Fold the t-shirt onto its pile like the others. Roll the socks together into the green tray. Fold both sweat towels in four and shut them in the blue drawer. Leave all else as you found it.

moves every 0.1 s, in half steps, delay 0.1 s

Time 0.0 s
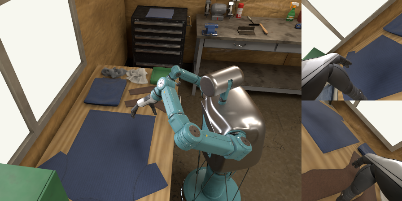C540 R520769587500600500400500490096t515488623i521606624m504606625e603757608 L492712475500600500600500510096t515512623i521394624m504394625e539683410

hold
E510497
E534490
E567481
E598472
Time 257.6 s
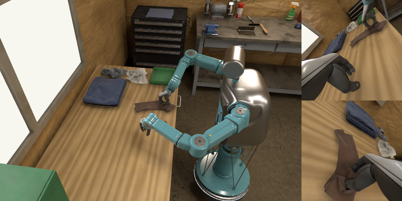C540 R527783578516598488422520559020t515530625i521564625m504564625e574714632 L493770496500600500544500410031t515476624i521430625m504430625e559727433

R498504501519500523500e492492482
R500504500516500522500
R500504500512500515500
R500504500507500508500
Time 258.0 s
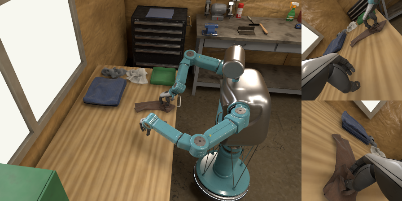C540 R527784578500600500420500560020t515530625i521564625m504564625e573713628 L493770496500600500544500410031t515476624i521430625m504430625e559727434

hold
R500500500501500502500
hold
hold
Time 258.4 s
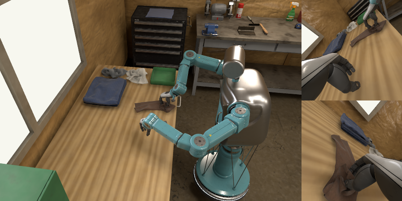C540 R526784578497600502420496560020t515530625i521564625m504564625e572713627 L493770496500600500544500410031t515476624i521430625m504430625e559727434

hold
R502496499t500499499
R504490499503500501500
R505482496503500503500
R508474493503500503500
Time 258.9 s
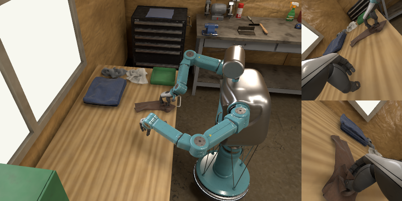C540 R527783578496600503420495560020t515529624i521564625m504564625e572712627 L493770496500600500544500410031t515476624i521430625m504430625e559727434

R512472492503500503500i500499500
R514474491504500505500t500505499i500496499m500499500
R515482488504500505500t500500501i500501500m500501501
R515490488504500505500t500498501i500503500m500503500e495488487
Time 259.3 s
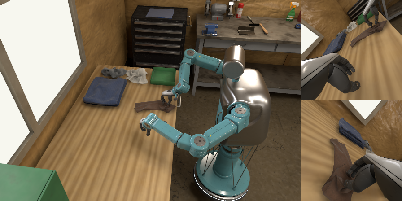C540 R529777576493600505420491560017t515531623i521562625m504564625e572710626 L493770496500600500544500410031t515476624i521430625m504430625e559727434

R517494488503500503500t500496501m500503500
R517494488503500503500t500497500i500503500m500503500
R518494485504500505500t500496500i500504500m500503500
R520496485504500505500i500502500
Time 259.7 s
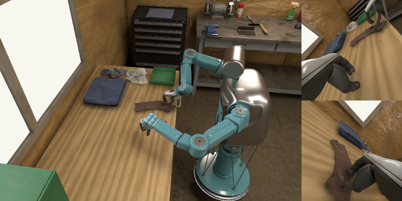C540 R533776574490599507421488559025t515527624i521567625m504567625e571708623 L493770496500600500544500410031t515476624i521430625m504430625e559727433

R520498485503500503500t500494500i500505500m500505500
R520498485503500501500t500498500i500502500m500502500
R520498485503500501500t500494500i500506500m500506500e494492477
R518500485503500503500t500498500i500502500m500502500e495486479
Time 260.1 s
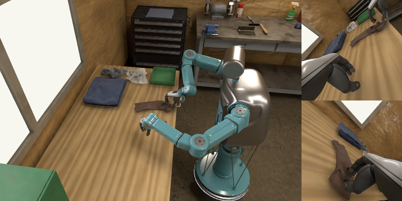C540 R537775571488599510421484559034t515523624i521571625m504571625e570708620 L493770496500600500544500410031t515476624i521430625m504430625e559727433

R514500491t500495500i500505500m500505500e497490484
R509500495e498496494
Re499498498
R499500498
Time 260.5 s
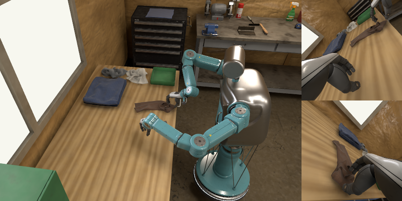C540 R539775569486598511421482559043t515518624i521576625m504576625e569706617 L493770497500600500544500410031t515476624i521430625m504430625e559727434

hold
hold
hold
R499504503500502500500i500499500m500499500
R498508505497504499500t500502500i500497500m500497500
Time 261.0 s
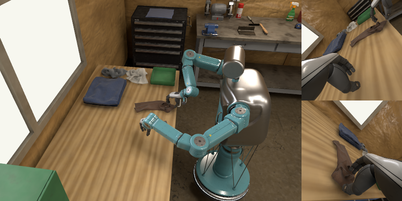C540 R539775569486598511421483559044t515517624i521577625m504577625e569706616 L493770496500600500544500410031t515476624i521430625m504430625e559727434

R495516510497506499500t501506500m500499500
R494522513497508499500t500502500m500499500
R497528510t501507499i500496499m500498499
R498528505499504498500t500499500i500500501m500499500
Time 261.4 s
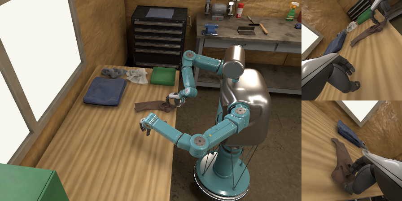C540 R538779571488599510424484563039t515521624i521574625m504575625e569708617 L493770496500600500544500410031t515476624i521430625m504430625e559727433

R499526503i500501500
R500522500500500500500
R502516499
R500510500
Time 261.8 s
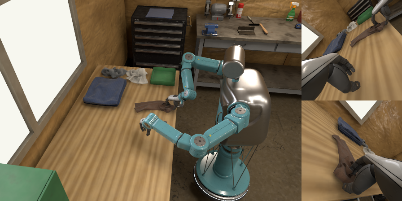C540 R538784571488599510424485563039t515520624i521574625m504574625e568712617 L493770496500600500544500410031t515476624i521430625m504430625e559727433

hold
R500502500
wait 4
R500502500
hold
R500504500
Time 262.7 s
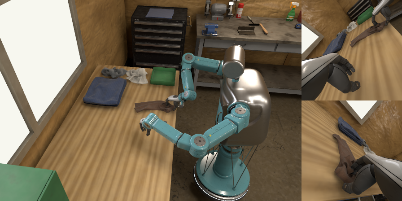C540 R538785571488599510424484563039t515520624i521574625m504574625e568713617 L493770496500600500544500410031t515476624i521430625m504430625e559727434

hold
R500504500
R498504501
R498504501
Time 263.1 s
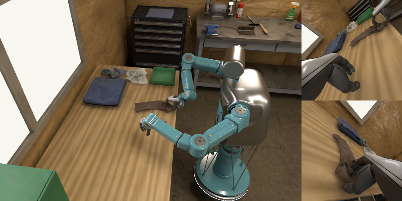C540 R538785571488599510424484563039t515520624i521574625m504574625e568713617 L493770496500600500544500410031t515476624i521430625m504430625e559727434

Rt500501500
Rt501508499i500496500m500498500
R500504500t500501500i500501500m500501500
Rt500508499i500496500m500498500
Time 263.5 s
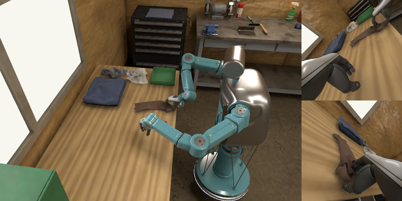C540 R538786571488599510424484563034t516524624i521572625m504573625e568714617 L493770496500600500544500410031t515476624i521430625m504430625e559727434

Rt501512498i500492499m500495500
Rt501511498
R500504500t500505499i500495499
Rt499499500m500497500
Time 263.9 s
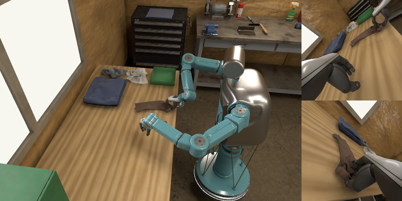C540 R538786571488599510424484563020t516534622i521566624m504570625e568714617 L493770496500600500544500410031t515476624i521430625m504430625e559727434

Ri500499500
Rt500496501i500501500m500499500
Rt500495502i500502501m500499501
R502506499t500494502m500500501
Rt500497501i500500501m500498501
R502504499t500507499i500497500m500498500
Rt501515496i500493498m500495499
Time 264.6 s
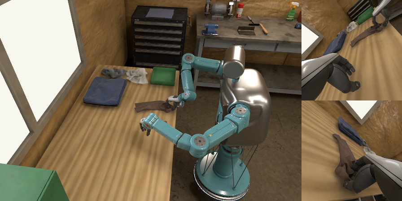C540 R538786571488599510424484563027t515527625i521567625m504569625e568714617 L493770496500600500544500410031t515476624i521430625m504430625e559727434

Rt501515496i500493498
Rt501513496i499492498m500494499
Rt501508498
R500506500t501512495i499490497m500494498
Rt502516494i500487496m500492498
